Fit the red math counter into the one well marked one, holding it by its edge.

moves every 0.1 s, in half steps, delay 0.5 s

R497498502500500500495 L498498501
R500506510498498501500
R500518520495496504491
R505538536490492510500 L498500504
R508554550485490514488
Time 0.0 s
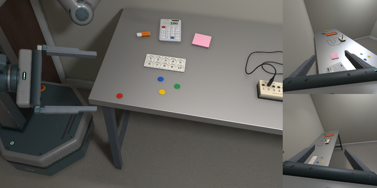C553 R471628356595527516503543410128e338593298 L526643512581542459457495410128e433678499

R512574566481486517500
R514590578479484521487
R514600585477480523500
R513606586475480524487
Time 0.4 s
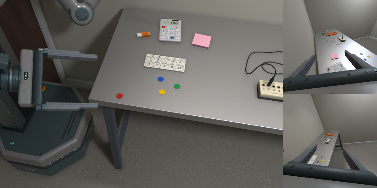C553 R471631358594530517504541409113e340596298 L526643512581542459457495410128e433678499

R511608587474480525500
R511610584474480525487
R512610582474480525500
R512610579474480525491
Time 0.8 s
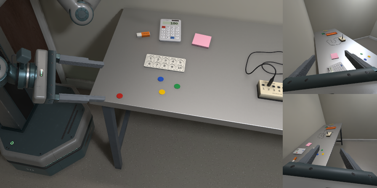C553 R474645370588542521508531405088e352611299 L526643512581542459457495410128e433678499

R510612576474480525500
R507614572475480527500
R506610564475480524500
R504602555479482521500
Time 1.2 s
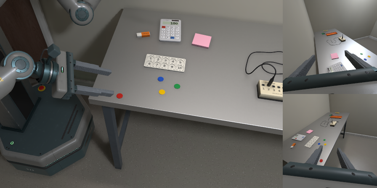C553 R477666385577559524517517403053e368625304 L526643512581542459457495410128e433678499

R504584542482486519500
R501564532485490514500
R499542518490494510500
hold
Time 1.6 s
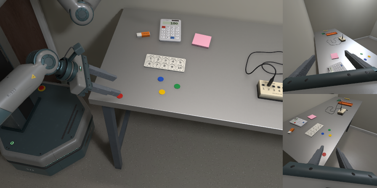C553 R478683396566572523526507404054e383636312 L526643512581542459457495410128e433678499

hold
hold
R500498503 L498498501
hold
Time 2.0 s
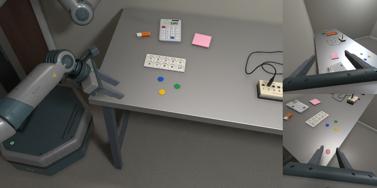C553 R479696402558579520532500405054e392641319 L526643512581542459457495410128e433678499

R500498503500500500479
R502502503
R504508505
R506516508
R506522508
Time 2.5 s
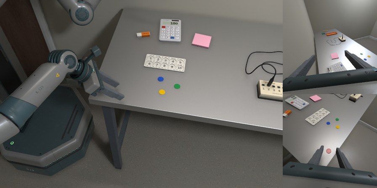C553 R479697402557580520532500405054e393641319 L526643512581542459457495410128e433678499

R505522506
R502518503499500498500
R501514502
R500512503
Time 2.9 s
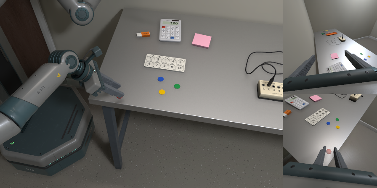C553 R480699403557580520532500405033e393642320 L526643512581542459457495410128e433678499

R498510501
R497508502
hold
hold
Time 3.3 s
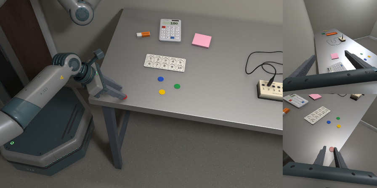C553 R481702403557580519532500405033e393644321 L526643512581542459457495410128e433678499

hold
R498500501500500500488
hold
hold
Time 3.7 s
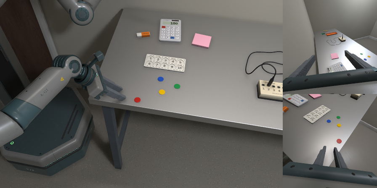C553 R481704403557580519533500405032e393645321 L526643512581542459457495410128e433678499

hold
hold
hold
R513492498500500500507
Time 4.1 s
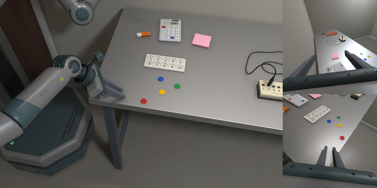C553 R481704404557580520532500405021e393645321 L526643512581542459457495410128e433678499

R528482494500502500521
R552472486500504500500
R567468479500504500513
R579470475500504500500
R582478473500504500500
R573488477500504500500
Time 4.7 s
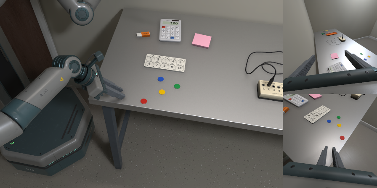C553 R482703403557580520533500405040e394644321 L526643512581542459457495410128e433678499

R557498482
R533500490
hold
R503498500
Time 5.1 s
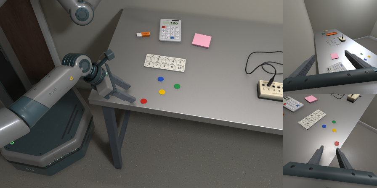C553 R493699399558580519530500405054e400640323 L526643512581542459457495410128e433678499

hold
hold
hold
hold
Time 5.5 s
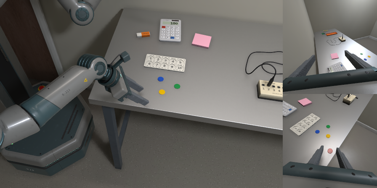C553 R502699396558580518529500404054e404639324 L526643512581542459457495410128e433678499

R497498502
R497496502
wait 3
R498500501500498500479
R500502503500494500500
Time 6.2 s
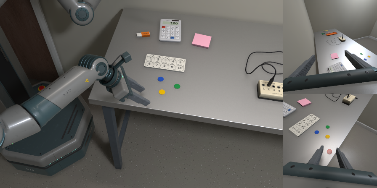C553 R503699397558580518529500404054e404639324 L526643512581542459457495410128e433678499

R502506503498488501500
R504510502497482500500
R504512502500480500500
R501512502500480500500
R501508502500484500500
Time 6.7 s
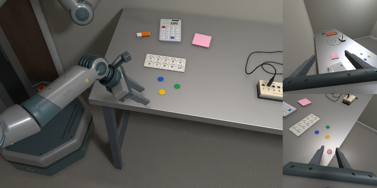C553 R503699397557580519531500405033e404639324 L526643512581542459457495410128e433678499

R500508503500486500500
R498508504
R498510501
R498508501
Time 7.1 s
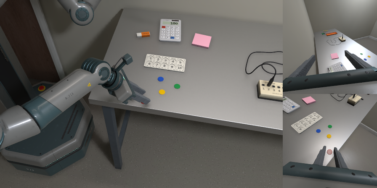C553 R504701397555580524540500408033e404637323 L526643512581542459457495410128e433678499

R498508501
hold
hold
hold
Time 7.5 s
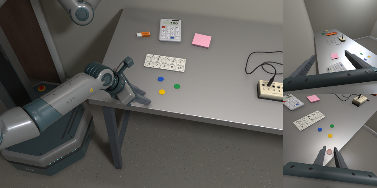C553 R504703397553580527546500411033e405636323 L526643512581542459457495410128e433678499

R498500501499500498488
hold
hold
L498498501
hold
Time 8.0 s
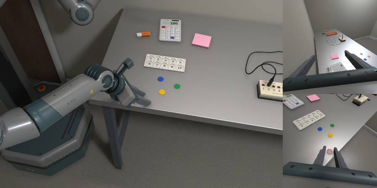C553 R504704397554580527546500411033e404637323 L526643512581542459457495410128e433678499

hold
R498488504
R499474508500498500500
R500456520500496500500
R503444533500494500500
R506442558500494500500
R509444578500494500500e548500534
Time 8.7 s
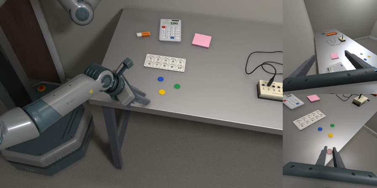C553 R504704397554580527546500411024e404637323 L526643512581542459457495410128e433678499

R512454599502492499500
R513464610502490499500
R514476618502490499500
R515484619500492500500
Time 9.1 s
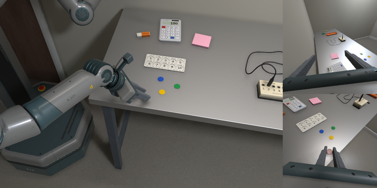C553 R504697400553580529548500412024e407634324 L526643512581542459457495410128e433678499

R515494619500492497500
R515504619500492497500
R513514616500490497500
R511522607502492499500
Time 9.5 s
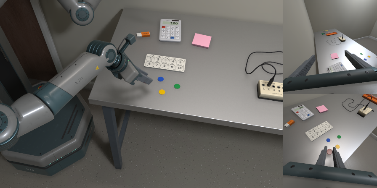C553 R506690417552579532552500415024e417635332 L526643512581542459457495410128e433678499

R509532588502492499500e530530573
R508538570
R504538545500496500500
R502532526
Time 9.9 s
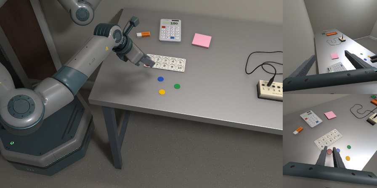C553 R510690439551579535557500418024e428638345 L526643512581542459457495410128e433678499

R500520510
hold
hold
hold
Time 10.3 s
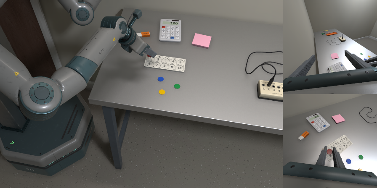C553 R511695452550579537559500420024e432643356 L526643512581542459457495410128e433678499

hold
hold
R497498500
hold
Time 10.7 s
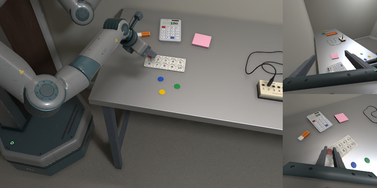C553 R512699454549579537560500420024e432644358 L526643512581542459457495410128e433678499

hold
R499504498
R500508500
R500512500
R500510500
R500508500
R497506500
R497502500
hold
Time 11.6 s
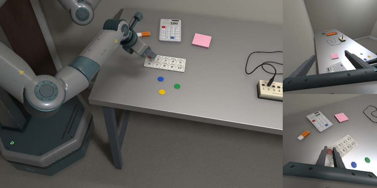C553 R512700454549579537560500420024e432645358 L526643512581542459457495410128e433678499

hold
R500498500
R501498502
hold
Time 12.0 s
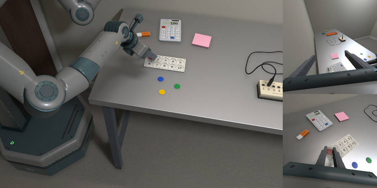C553 R512702454549579537560500420024e431646358 L526643512581542459457495410128e433678499

hold
hold
R497498500500500500508
hold
hold
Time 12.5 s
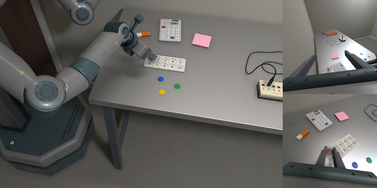C553 R512702454549579537560500420024e431645358 L526643512581542459457495410128e433678499

hold
R498496501500500500504
R497486500
R497474500502500499508
R494456495
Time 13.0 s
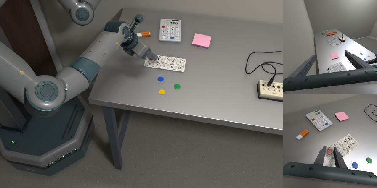C553 R512702454549579537560500420032e431645358 L526643512581542459457495410128e433678499

R488440491500500500512
R479424486
R469414479499500498512e501464464
R458410471e494466459
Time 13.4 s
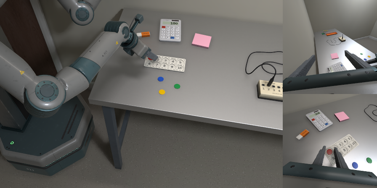C553 R512701454549579537560500420044e432645358 L526643512581542459457495410128e433678499

R452414466500500500508
R453426465
R457440467500500500504
R462456473
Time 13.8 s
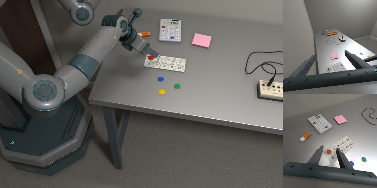C553 R510691452550578537560500420068e433639353 L526643512581542459457495410128e433678499

R471466482
R482480489
hold
hold
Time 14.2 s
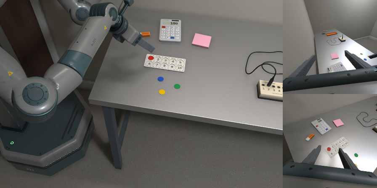C553 R503677447550578537560500420080e430634346 L526643512581542459457495410128e433678499

hold
hold
hold
hold
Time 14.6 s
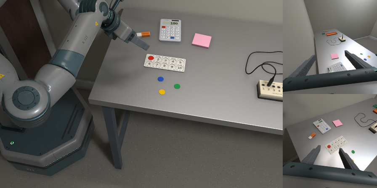C553 R498672443550578537560499420080e429632342 L526643512581542459457495410128e433678499

hold
hold
hold
hold
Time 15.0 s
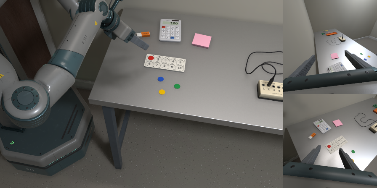C553 R498672443550578537560500420080e429632342 L526643512581542459457495410128e433678499

R497498500
hold
hold
hold
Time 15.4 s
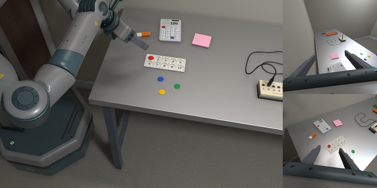C553 R498672443550578537560500420080e429632342 L526643512581542459457495410128e433678499

done
